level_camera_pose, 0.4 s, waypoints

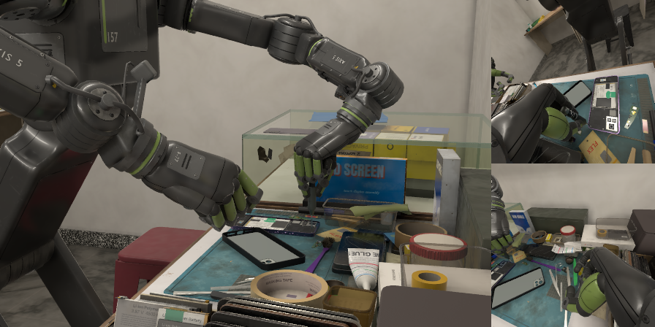R -31 214 700, 20 76 61, 95 0 -30, 16, tips 17 25 107, 17 69 108, 6 44 74, -10 40 66, -21 39 59. L 118 257 965, -6 100 7, 95 4 30, 2, tips 17 -34 124, 16 -56 126, 6 -45 62, -10 -44 55, -20 -38 54. Base. Camera 349, 0 21 98, 100 1 0
R492553425520576561595500470016t500500500i500500500m500500500r500500500l500500500 L530564491494600507595504530002t500500500i500500500m500500500r500500500l500500500 B500500500

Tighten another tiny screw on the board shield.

Rt500499500i500501500m500500499 L529565491494600506595504531000t501482494i504519492l501500500
